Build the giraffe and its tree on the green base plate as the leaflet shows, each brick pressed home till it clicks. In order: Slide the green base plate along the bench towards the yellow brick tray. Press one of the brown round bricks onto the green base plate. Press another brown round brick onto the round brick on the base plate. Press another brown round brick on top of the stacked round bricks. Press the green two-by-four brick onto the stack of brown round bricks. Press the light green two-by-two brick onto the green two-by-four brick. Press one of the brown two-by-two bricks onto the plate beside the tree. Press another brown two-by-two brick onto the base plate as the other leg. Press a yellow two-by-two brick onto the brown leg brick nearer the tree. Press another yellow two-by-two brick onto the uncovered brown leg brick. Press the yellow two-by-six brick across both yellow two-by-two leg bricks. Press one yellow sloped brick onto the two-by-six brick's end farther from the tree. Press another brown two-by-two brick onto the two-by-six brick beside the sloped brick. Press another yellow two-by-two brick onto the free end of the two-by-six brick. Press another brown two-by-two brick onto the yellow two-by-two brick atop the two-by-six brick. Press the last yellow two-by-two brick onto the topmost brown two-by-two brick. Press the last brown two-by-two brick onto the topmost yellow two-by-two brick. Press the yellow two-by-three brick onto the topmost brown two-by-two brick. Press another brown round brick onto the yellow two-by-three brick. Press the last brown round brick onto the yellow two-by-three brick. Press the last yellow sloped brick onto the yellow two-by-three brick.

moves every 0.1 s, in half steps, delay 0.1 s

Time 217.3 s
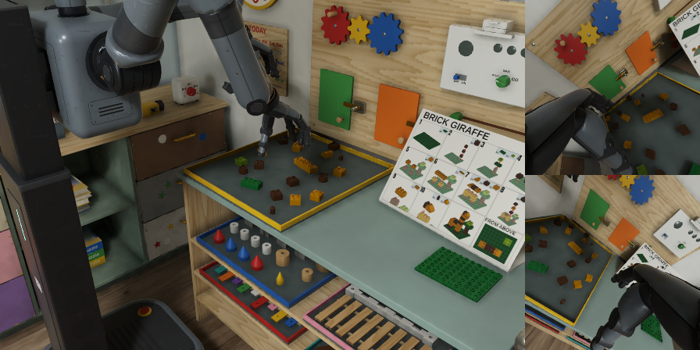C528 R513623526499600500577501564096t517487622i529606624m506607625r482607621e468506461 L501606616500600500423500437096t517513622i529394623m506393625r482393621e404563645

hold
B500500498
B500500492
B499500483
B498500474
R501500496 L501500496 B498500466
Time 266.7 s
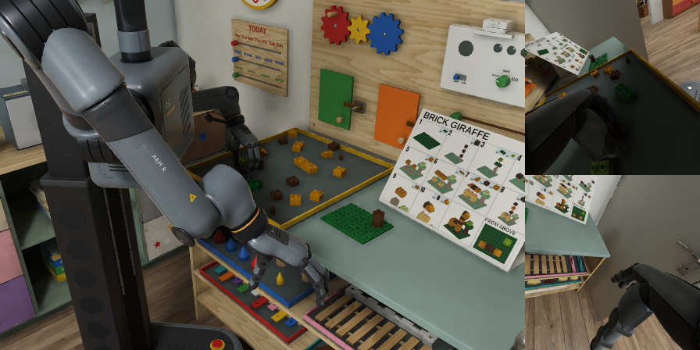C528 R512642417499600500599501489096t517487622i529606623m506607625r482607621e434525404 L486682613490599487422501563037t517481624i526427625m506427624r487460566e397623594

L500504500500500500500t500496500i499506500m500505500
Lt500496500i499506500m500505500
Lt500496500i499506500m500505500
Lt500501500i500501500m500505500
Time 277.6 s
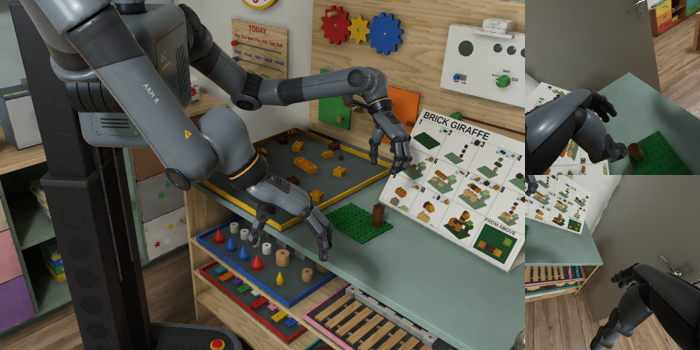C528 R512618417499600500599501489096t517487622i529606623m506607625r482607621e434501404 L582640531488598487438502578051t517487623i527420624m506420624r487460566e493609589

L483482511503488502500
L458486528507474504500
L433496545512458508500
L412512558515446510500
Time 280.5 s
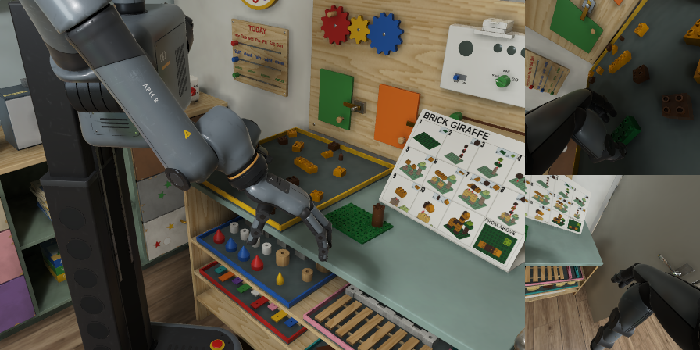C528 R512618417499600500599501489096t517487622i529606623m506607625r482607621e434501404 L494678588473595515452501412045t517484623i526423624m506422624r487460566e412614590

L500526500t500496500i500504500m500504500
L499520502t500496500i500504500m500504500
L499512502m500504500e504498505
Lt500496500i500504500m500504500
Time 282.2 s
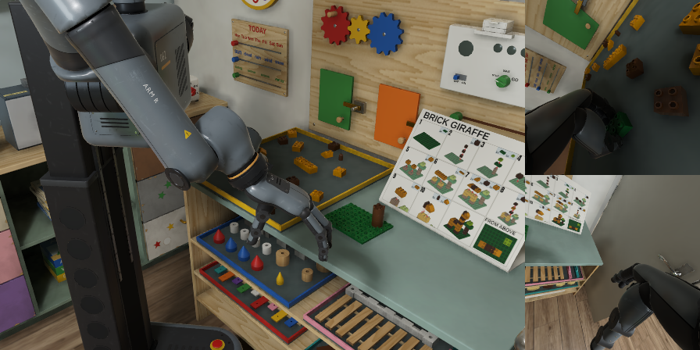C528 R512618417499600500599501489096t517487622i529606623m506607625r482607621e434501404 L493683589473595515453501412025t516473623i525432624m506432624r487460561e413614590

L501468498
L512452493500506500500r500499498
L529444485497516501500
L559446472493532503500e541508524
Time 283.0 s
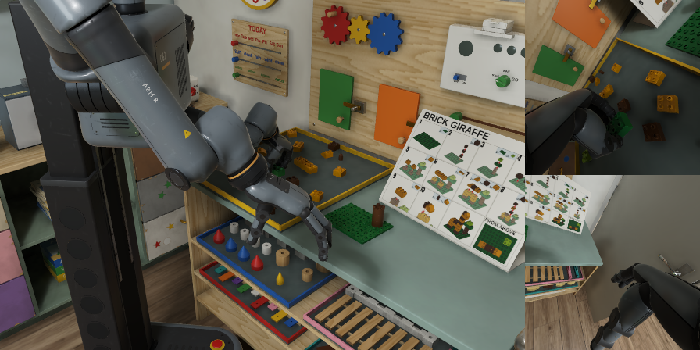C528 R512618417499600500599501489096t517487622i529606623m506607625r482607621e434501404 L517665577475595518421491439025t516473623i525432624m506432624r487458556e430618597

L608480437492542505500e607522493
L607484431496530502500e611522477
L606488426498518499500e612520460
L604492424502504497500e611516443
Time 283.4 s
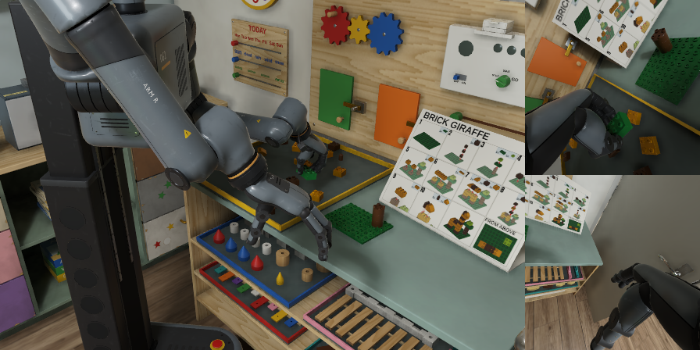C528 R512618417499600500599501489096t517487622i529606623m506607625r482607621e434501404 L540661562477595522409487460025t516473623i525432624m506432624r486458556e454623592

L601494422503494495500e611510429
L600492420505486492500e609500421
L599492421508484491500
L596490426508482491500
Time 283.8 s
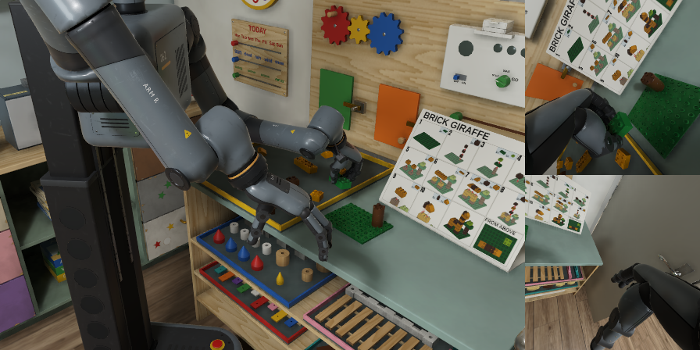C528 R512618417499600500599501489096t517487622i529606623m506607625r482607621e434501404 L562660546479595524412493452025t516473623i525432624m506432624r486458556e478623575

L590492432507480490500
L576496442507482490500
L562506452505486492500t507462483r500499500
L541520470502490494500
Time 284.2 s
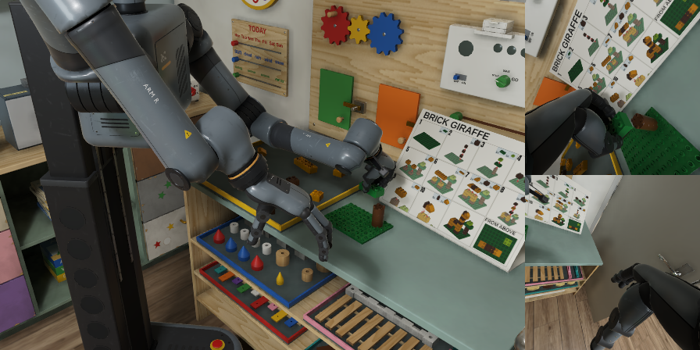C528 R512618417499600500599501489096t517487622i529606623m506607625r482607621e434501404 L579659533481594527419501441025t516473623i525432624m506432624r486458556e494616558

L523530484
L508530495499498497500
L501522498
L499512502
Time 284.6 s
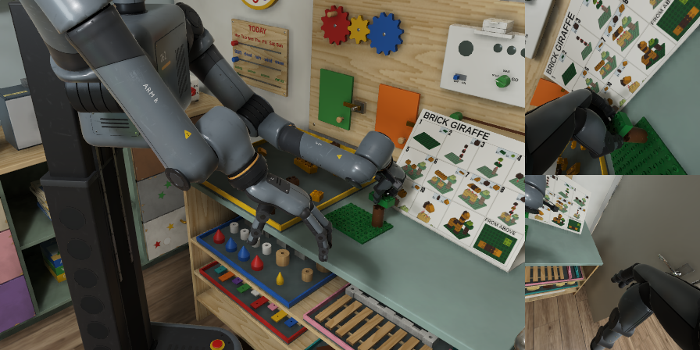C528 R512618417499600500599501489096t517487622i529606623m506607625r482607621e434501404 L582665531482595527421502439025t517473623i525432624m506432624r486457556e497614554

hold
hold
L500500500
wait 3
L496500502
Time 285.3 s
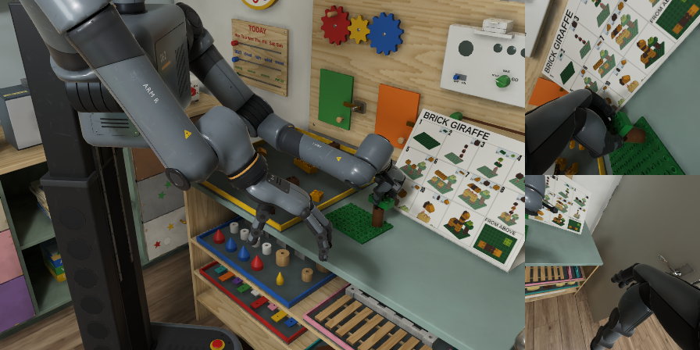C528 R512618417499600500599501489096t517487622i529606623m506607625r482607621e434501404 L582666531482595527421503439025t517473623i525432624m506432624r486457556e496614554

L493504503
L495508504
L499510502
L500510500
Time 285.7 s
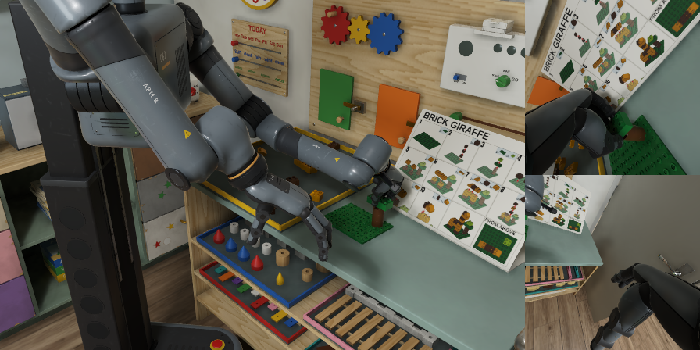C528 R512618417499600500599501489096t517487622i529606623m506607625r482607621e434501404 L582667531482595527421503439025t517473623i525432624m506432624r486457556e496615554

L500510500
L500512500
L497516501
L497522501
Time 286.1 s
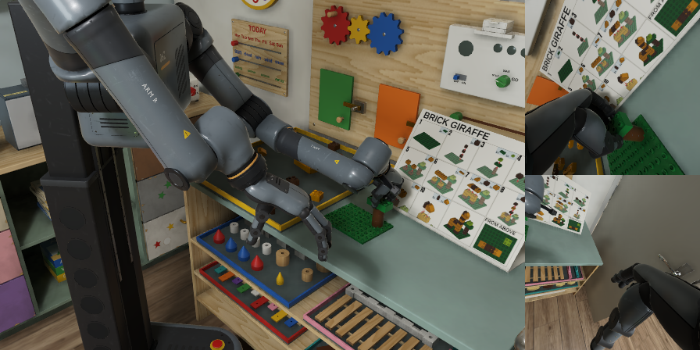C528 R512618417499600500599501489096t517487622i529606623m506607625r482607621e434501404 L582668531483595527421503439025t517473623i525432624m506432624r486457556e496615554

L497528501
L497528501
L496532502t505461483i498520494
L496534502
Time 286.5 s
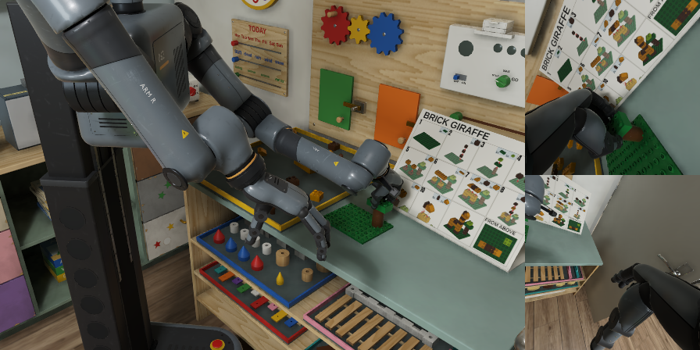C528 R511618417500600500599500489096t517487622i529606623m506607625r482607621e434501404 L582669531484595527421504439025t516473623i525432624m506432624r486457556e496614553

L496532502499500504500
L498526503
L498518503
L498512503
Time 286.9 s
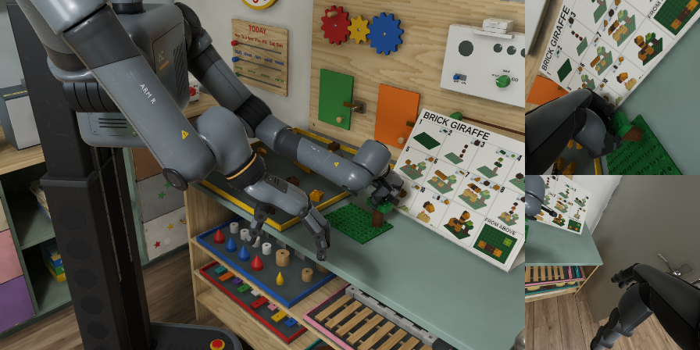C528 R512618417500600500599500489096t517487622i529606623m506607625r482607621e434501404 L582669531483595527421503439025t515473623i525432624m506431624r486457556e496614553

L498506503
L499504502
L499506502
hold
hold
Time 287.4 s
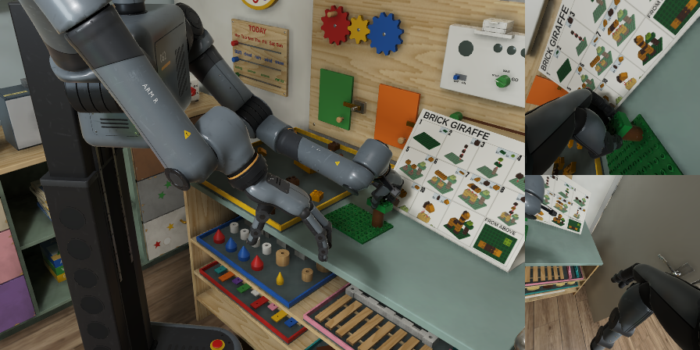C528 R512618417499600500599501489096t517487622i529606623m506607625r482607621e434501404 L582669531482595527421503439025t515473623i525432624m506432624r486457556e496615553

L499502502t503479493i499510497m500510496
L499498502t499500500i500501500m500501500
Lt500501500i500499500m500499500
Lt500501500i500498500m500499500
Lt500501500i500498500m500498500
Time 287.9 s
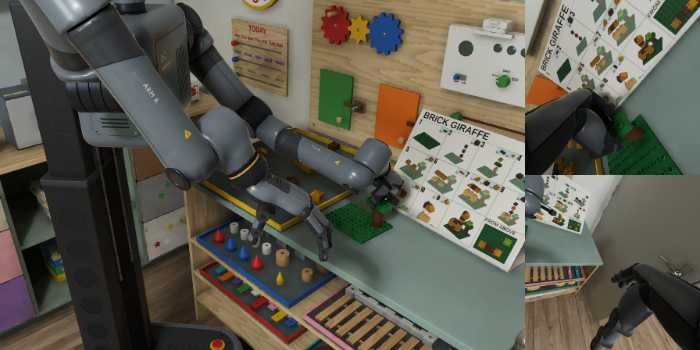C528 R512618417499600500599501489096t517487622i529606623m506607625r482607621e434501404 L581668531482595527421502439031t515476623i526429625m506429624r486457556e495615553

Lt500501500i500497500m500497500
Lt501509500i501492500m500491500r500502504
Lt501511500i501490500m500490500r500503506
Lt501509500i501493500m500493500r500502507
Lm500498500r500501506
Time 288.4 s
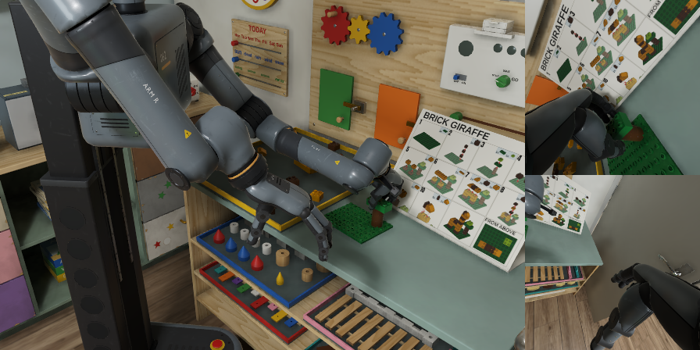C528 R512618417499600500599501489096t517487622i529606623m506607625r482607621e434501404 L581668531482595527421502439049t516486623i527420625m506420625r487460562e495615554

L500496500r500500505
L500484500
L498470503e502498516
L488458518498502499500
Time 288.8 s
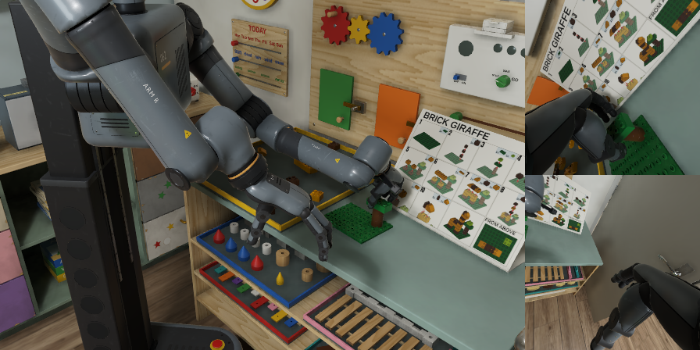C528 R512618417499600500599501489096t517487622i529606623m506607625r482607621e434501404 L581665531482595527421502439051t516487623i527420625m506420625r487460566e496615555

L478456538
L463466569496504499500
L448480595492506497500
L438496610492506497500
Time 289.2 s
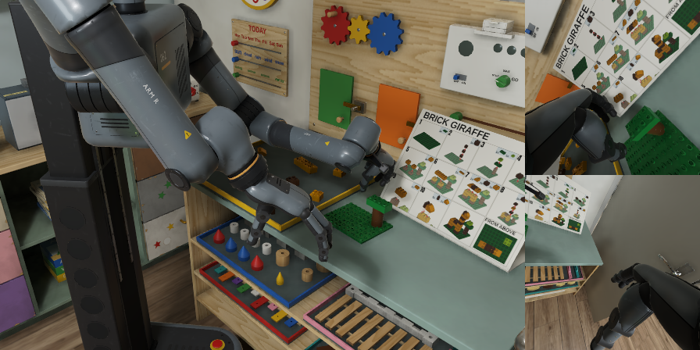C528 R512618416499600500599501489096t517487622i529606623m506607625r482607621e434501404 L574658544484596524419501442051t516487623i527420625m506420625r487460567e486620569

L434506612492504497500
L431510610493498496500e407510585
L427512605496490495500e404502574
L420512601497478493500e404500557
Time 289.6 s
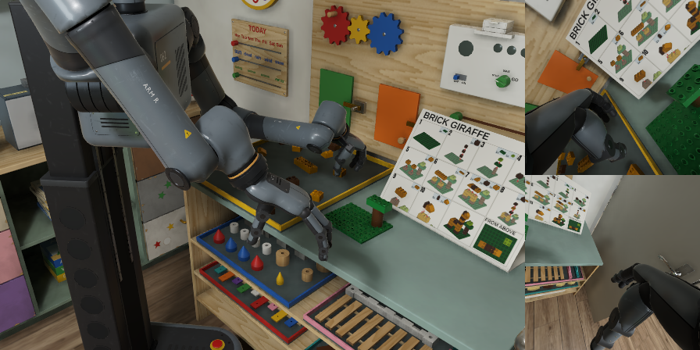C528 R512618417499600500599501489096t517487622i529606623m506607625r482607621e434501404 L559660568488597519419501441051t516487623i527420625m506420625r487460567e466623588

L417510599497468491500
L412508595498458489500
L410508591499450487500
L407510585500442488500
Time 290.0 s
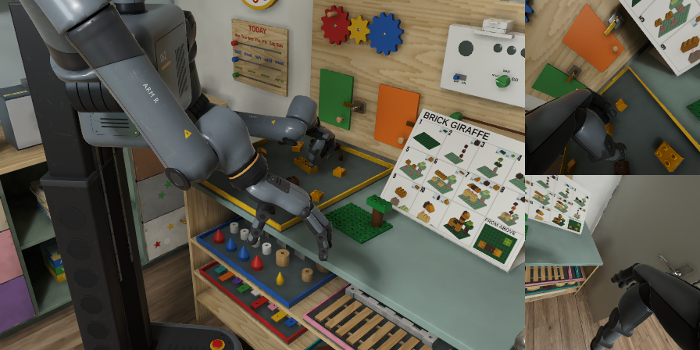C528 R512618417499600500599501489096t517487622i529606623m506607625r482607621e434501404 L540661588492599513440505420051t516487623i527420625m506420625r487460567e445623593

L404510581499438490500e425498487
L404512578499436490500e428496482
L402512577498436489500e432496473
L398514577497436491500e435496467
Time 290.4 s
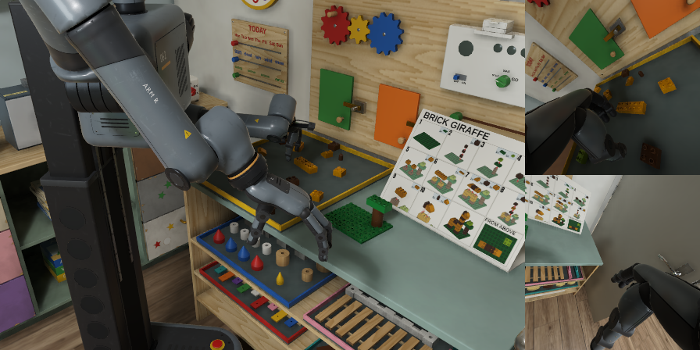C528 R512618417499600500599501489096t517487622i529606623m506607625r482607621e434501404 L520663605495600508483507402051t516487623i527420625m506420625r487460567e428622589

L394518574497436493500e441494466
L395522570496440495500e446494465
L399524568496444495500e452492464
L410526558496452495500e462494466
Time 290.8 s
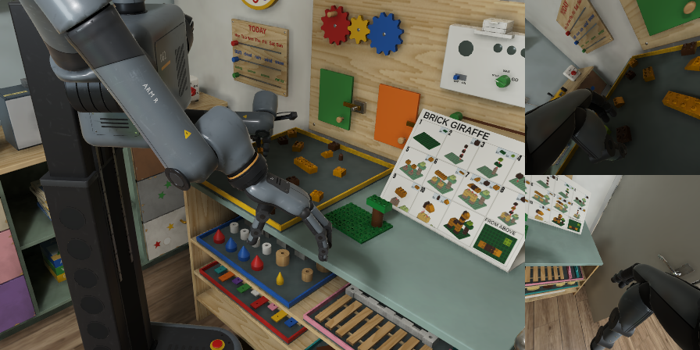C528 R512618417499600500599501489096t517487622i529606623m506607625r482607621e434501404 L498667621498600503527504404051t516487623i527420625m506420625r487460567e416620582

L421528549495460497500e473496473
L440530537497468498500e484498480
L456530527498478499500e492498487
L477526514500488500500e496498499
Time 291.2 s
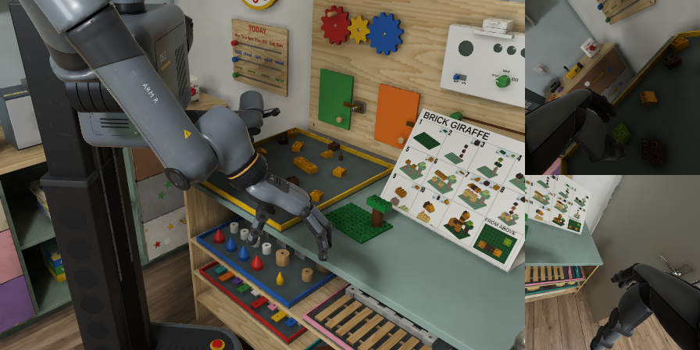C528 R512618417499600500599501489096t517487622i529606623m506607625r482607621e434501404 L484674629500600500550500413051t516487623i527420625m506420625r487460567e411619577

L488520507500494500500e496496509
Le499496509
hold
hold
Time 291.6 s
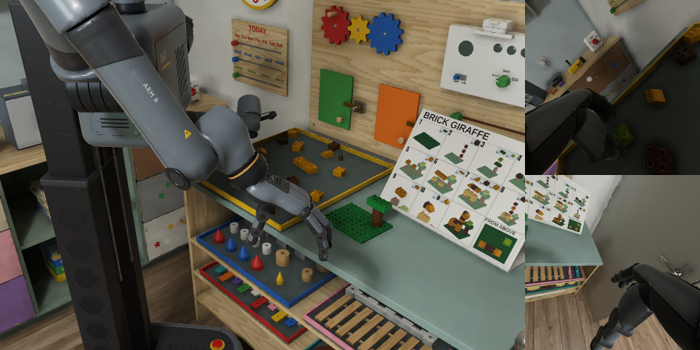C528 R512618417499600500599501489096t517487622i529606623m506607625r482607621e434501404 L483676630500600500552500415051t516487623i527420625m506420625r487460567e411618578

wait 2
L504512498500494500500t500495500i500505500m500505500
L505524496502490501500
L505526496502492501500t500495500i500505500m500505500
L502524497500496500500t500496500i500505500m500505500
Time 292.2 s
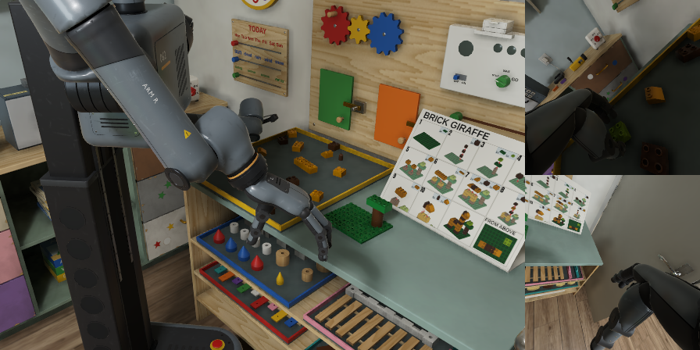C528 R512618417499600500599501489096t517487622i529606623m506607625r482607621e434501404 L483680629500600501556501417042t517483623i526424625m506425625r487460567e414620577

L500518500t500496500i500505500m500505500
L500510500i500505500m500505500
L500504500t500496500i500505500m500505500
Lt500496500i500505500m500505500
